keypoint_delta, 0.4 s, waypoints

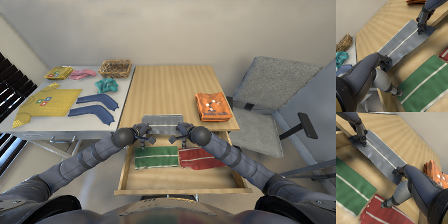R 70 588 284, -7 100 -4, -22 3 97, 96, tips 15 -10 123, 21 102 125, 4 103 125, -12 105 121, -28 104 103. L -117 589 281, 6 100 -4, -19 -2 -98, 96, tips 15 10 123, 21 -104 125, 4 -105 126, -12 -105 122, -28 -103 103. Base. Head 0 52. Camera 1407, 0 79 62, 100 0 0

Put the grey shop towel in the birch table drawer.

R502493500491508542502493493t500514501i500486501m500486500r500485500l501492505 L499494500508507542500493491t500486501i500514501m500514500r500513500l501508505 B500500500 E499500
